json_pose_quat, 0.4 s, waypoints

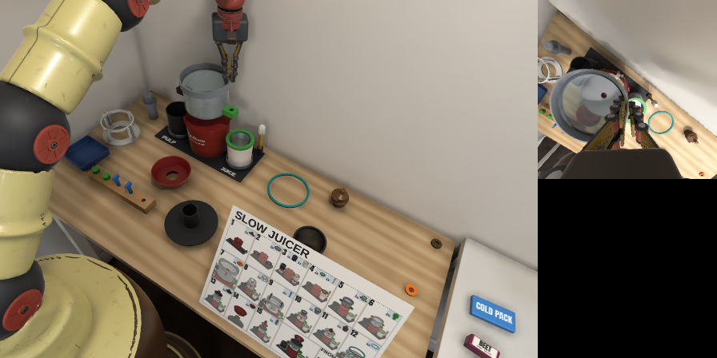R 797 16 293, 0 1 -100, 52 -85 0, 6. Base. Camera 8 -369 904, 61 17 -78, 37 -92 9
{"arm": {"position": [0.797, 0.016, 0.293], "rotation": [0.002, -0.963, -0.271, -0.002], "gripper": 0.006}, "base": [0.000, 0.000, 0.000]}

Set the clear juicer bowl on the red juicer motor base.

{"arm": {"position": [0.798, 0.013, 0.275], "rotation": [0.001, -0.963, -0.271, 0.000], "gripper": 0.000}, "base": [0.001, 0.000, 0.000]}
